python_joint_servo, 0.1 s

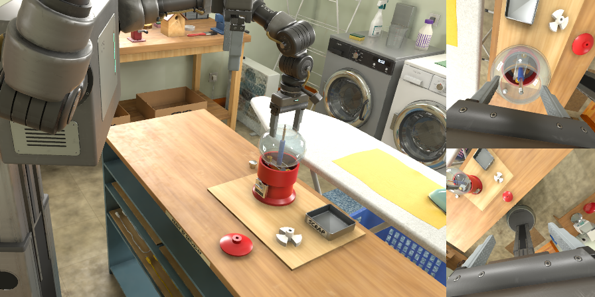R joints 161 9 -124 114 -40 56 -161, 380 -77 579, 0 0 -100, 0 -100 0, 110. L joints 102 25 -121 78 -67 16 84, 607 270 247, 0 0 -100, -87 -50 0, 83. Torso joints 869. Base. Camera 283 -896 828, 11 87 -49, 99 -7 8
right.servo_j([2.803, 0.157, -2.159, 1.981, -0.696, 0.978, -2.804])
right.gripper.move(0.110)
left.servo_j([1.778, 0.438, -2.111, 1.370, -1.161, 0.272, 1.463])
left.gripper.move(0.083)
torso.move(0.869)
base.move(0.000, 0.000, 0.000)

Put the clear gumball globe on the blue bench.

right.servo_j([2.804, 0.158, -2.159, 1.982, -0.696, 0.979, -2.803])
left.servo_j([1.842, 0.441, -2.101, 1.390, -1.206, 0.314, 1.467])
left.gripper.move(0.078)
